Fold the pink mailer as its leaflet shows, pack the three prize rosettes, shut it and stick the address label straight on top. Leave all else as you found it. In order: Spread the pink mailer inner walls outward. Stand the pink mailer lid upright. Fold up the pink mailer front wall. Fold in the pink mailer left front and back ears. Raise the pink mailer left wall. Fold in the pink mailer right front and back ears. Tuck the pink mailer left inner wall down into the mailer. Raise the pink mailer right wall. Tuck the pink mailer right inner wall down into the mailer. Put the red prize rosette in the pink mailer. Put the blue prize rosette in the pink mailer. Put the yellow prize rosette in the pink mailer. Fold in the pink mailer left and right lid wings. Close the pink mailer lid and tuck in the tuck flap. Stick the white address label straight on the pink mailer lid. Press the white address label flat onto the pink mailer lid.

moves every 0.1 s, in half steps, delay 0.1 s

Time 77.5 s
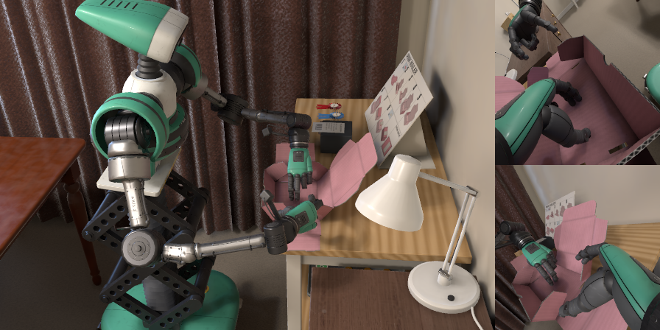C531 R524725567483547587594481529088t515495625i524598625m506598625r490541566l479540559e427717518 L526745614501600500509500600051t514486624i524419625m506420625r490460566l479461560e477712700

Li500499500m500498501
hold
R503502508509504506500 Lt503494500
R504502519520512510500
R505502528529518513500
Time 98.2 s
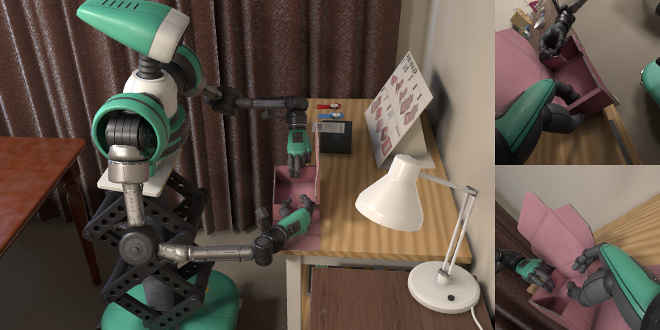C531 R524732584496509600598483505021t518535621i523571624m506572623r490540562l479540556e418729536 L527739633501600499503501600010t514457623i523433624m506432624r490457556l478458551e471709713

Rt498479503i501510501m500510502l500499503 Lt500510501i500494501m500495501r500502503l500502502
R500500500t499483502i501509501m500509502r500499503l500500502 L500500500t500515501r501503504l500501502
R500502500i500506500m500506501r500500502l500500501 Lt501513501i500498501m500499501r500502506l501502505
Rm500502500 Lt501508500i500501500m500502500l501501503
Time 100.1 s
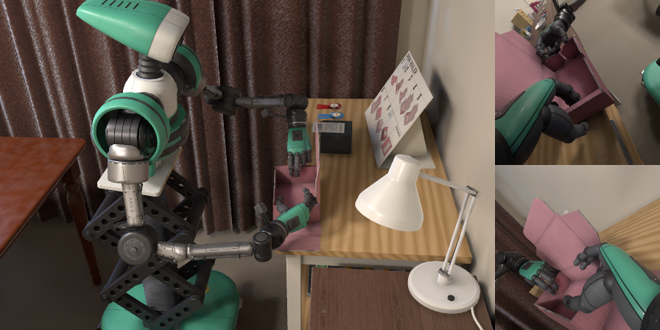C531 R523729584496507600598482505057t515511624i523583625m506583625r491540565l479539559e418729536 L526737633501600499503501600029t515475625i523432625m506431625r490460566l479460559e470709713

L500500500
hold
Ri500499500m500499500 Lt500501500i500499500
R500498497494500499500t500506500i500494500m500494500 L500492500t500507500i500493500m500494500
R499496491487500499500t500512500i500488500m500488500 L500478500t500512500i500488500m500488500
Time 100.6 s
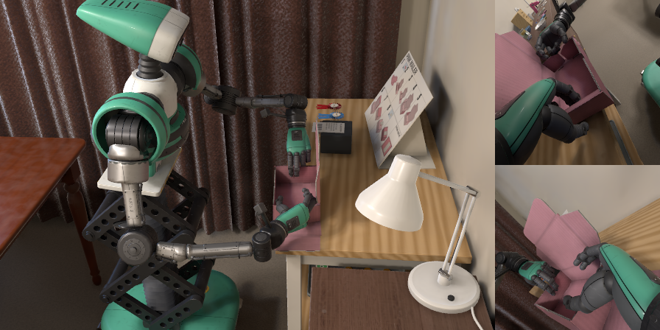C531 R523729584496508600598482505057t515511624i523583625m506583625r491540565l479539559e418729535 L526737633501600499503501600029t515475625i523431625m506431625r490460566l479460559e470709713

R497492482476502500500t500512500i500488500m500488500 L500462500t500515500i500485500m500485500
R495490476468504500500t500511500i500488500m500488500 L499450498t500511500
R494488475463502500500t500508500i500495500m500495500 L500448486
R494490475463502500500t500503500i500496500m500496500 L501456467
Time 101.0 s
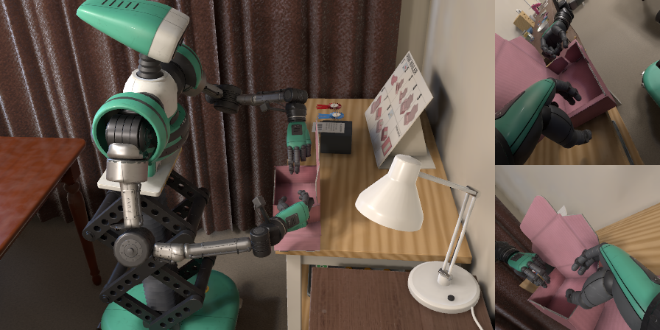C531 R523728581498522598598483506030t515523625i524569625m506569625r491540565l479539559e416726529 L526731633501600499503501600059t515490625i523416625m506416625r490460566l479460559e472707713

R496490473463502500500 L503476442501500502500
R496490473463504500500t501506498i500495499m500495499l500500499 L505496420
R495492476461504501500t500502500i500499500m500499500l501500500 L503528422500502503500
R496494481461504501500t500504499i500498499m500498499 L502560444
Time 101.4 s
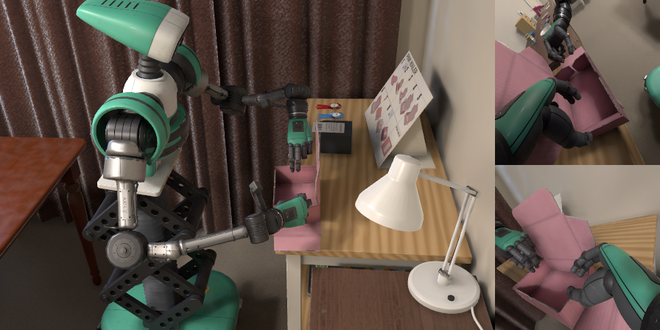C531 R522727575499547588598485509021t515528624i524564625m506564625r491540565l479539559e416718518 L527725623501600500503500600062t515492625i523415625m506415625r490460566l479460559e479707706

R498498487461502501500t500499500i500502500m500501500l500500501 L500584473
R499500491463502500500t500499500m500501500 L499588488
R499504496463502500500t500498501 L499572496
R501508494463502500500 L499546498
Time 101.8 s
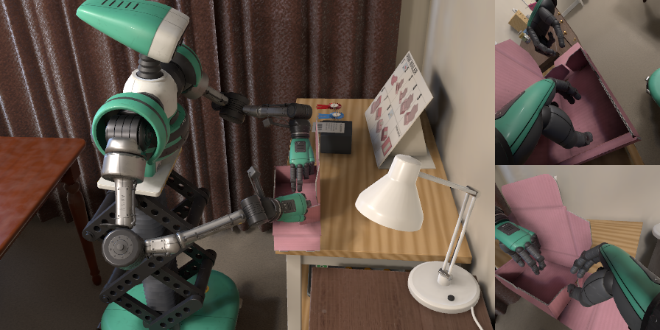C531 R521728572501568573599488510019t515530624i524564625m506564625r491540565l479539560e417711510 L527739615499600499503501600062t515492625i523415625m506414625r490460566l479460559e478711700

R500512497461502501500 L500526500
R503512500461502501500 L501516502
R505514504461504501500 L500518503
R506516505463504500500 Lm500499501
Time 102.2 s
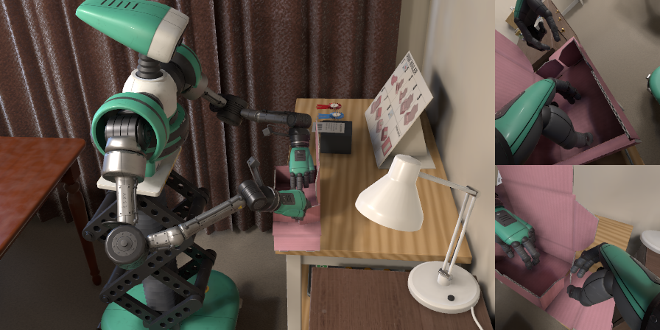C531 R521730570502585552599491512021t515529625i524565625m506564625r491540565l479539560e421707507 L527745615500600499503501600064t515493624i523415625m506415625r490460566l479460559e476713700

R506518505463502500500
R506518505461502501500
R506518505461502501500 L500518503501500502500t499498500i501499501m500498501
R505518507461504501500
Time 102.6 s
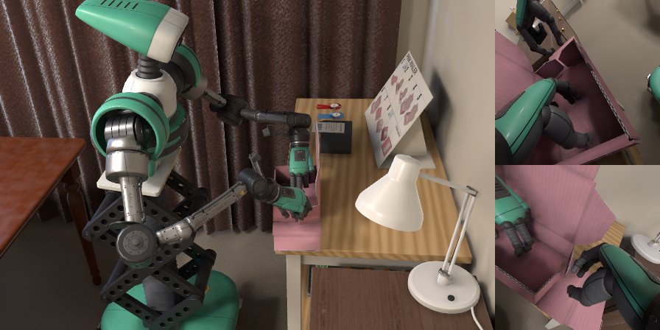C531 R522734570503596528599494512021t515529625i524565625m506564625r491540565l479539560e427708508 L527745614501600499503501600064t515494624i523415625m506415625r490460566l479460559e476713700

R506516505466502500500 Lt499497500
R505512504470502499500 Lm500497501
R504508502480502500500 L500520503
Li501498500
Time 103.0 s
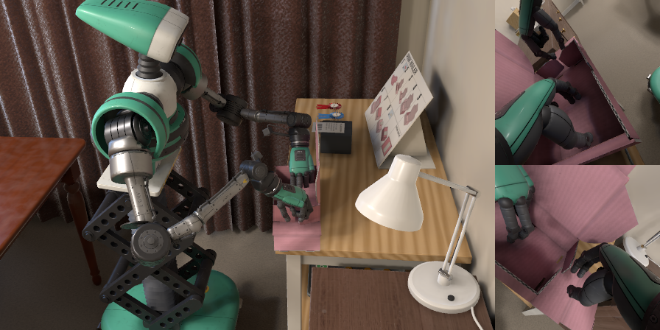C531 R523737570503600504599496511021t515529625i524565625m506564625r491540565l479539560e434710512 L527745615500600499503501600064t515493624i524415626m506415625r490460566l479460559e476713700

Lt499497500
R502502499 Lm500497501
Li500498499
Lt498497500
hold
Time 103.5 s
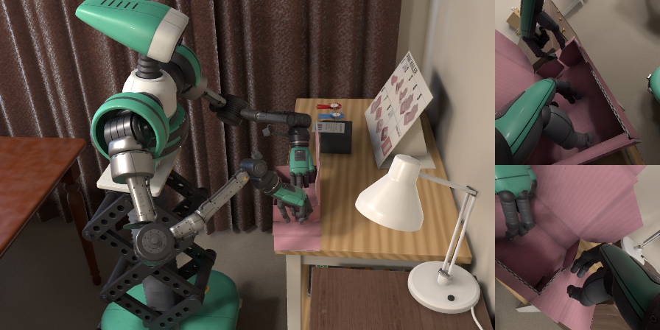C531 R523738570504600500599496511021t515529625i524565625m506564625r491540565l479539560e434711512 L527745615501600499503501600064t515493624i524413625m506414625r490460566l479460559e476713700

R504502499 Lt498496500i500501500
hold
R504502499 Lm500496501
hold
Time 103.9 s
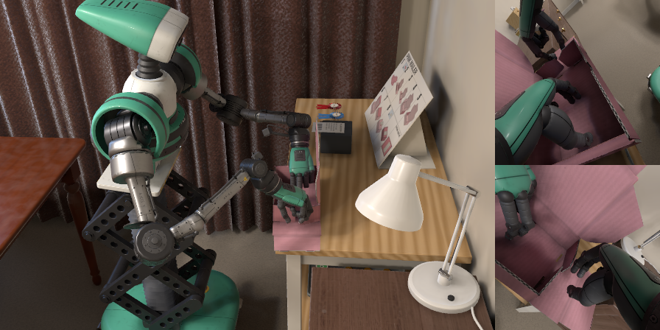C531 R523738570504600501599496511021t515529625i524565625m506564625r491540565l479539560e435711513 L527745615501600499503501600064t515493624i524414625m506414625r490460566l479460559e476713700

hold
Lt498495501m500496502
L500520503
L500522503
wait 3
R505502514t500497500i500503501m500504501
R505502528t500491500i500509501m500509501 Lt498495500
R507500544t500486500i500514500m500514500 Lm500495501
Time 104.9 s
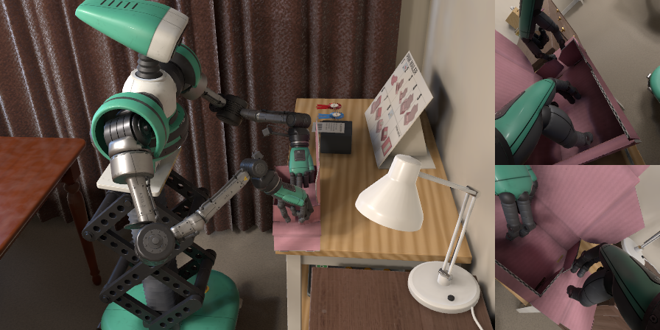C531 R523738572504600501599496511024t515527625i524567626m506567625r491540565l479539560e435711513 L527745615501600499503501600064t515493625i524414625m506414625r490460566l479460559e476713700

R507500551t500483500i500517500m500516500
R508500556t500483500i500520500m500517500 Lt498495499
R507502554t500482500i500523499m500517500
R507500551t501486499i500520497 L500522503500500503500
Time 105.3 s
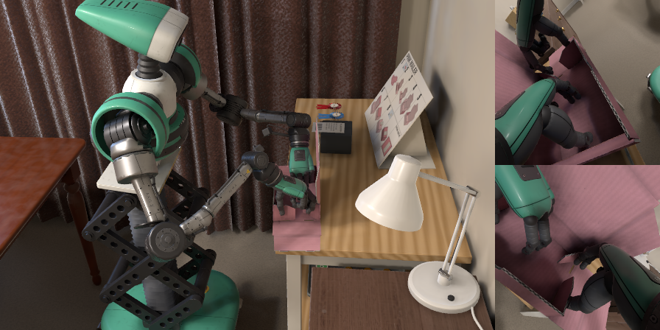C531 R524738581504600500599496510066t514507625i523589626m506587626r491540565l479539560e440715519 L527745615501600500503500600064t515493624i524414625m506414625r490460566l479460559e476713700

R507502547t502490499i501513497m500506499 Lm500495502
R505502541t502494499i501504499
R505500531i501498501m500502500
R503502518t502497500i500493502
